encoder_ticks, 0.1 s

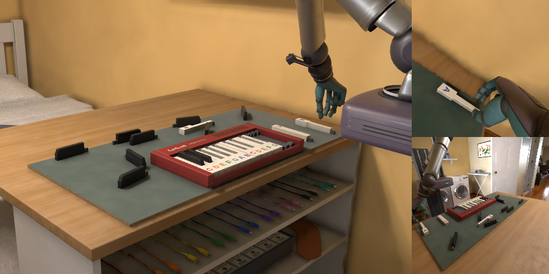R joints -13 54 -43 114 -13 13 91, 416 -258 70, -1 0 -100, -4 -100 0, 24, tips 15 27 125, 24 66 126, 6 66 125, -10 40 66, -21 39 60. Torso joints 727. Base. Camera -355 1107 496, 65 -69 -32, -72 -69 3
1900,2657,1557,3349,1904,2198,3080,24,15,27,125,24,66,126,6,66,125,-10,40,66,-21,39,60,727,0,0,2048

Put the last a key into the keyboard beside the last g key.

1900,2675,1560,3347,1910,2186,3087,23,15,28,125,24,66,126,6,66,125,-10,40,66,-22,39,59,727,0,0,2048
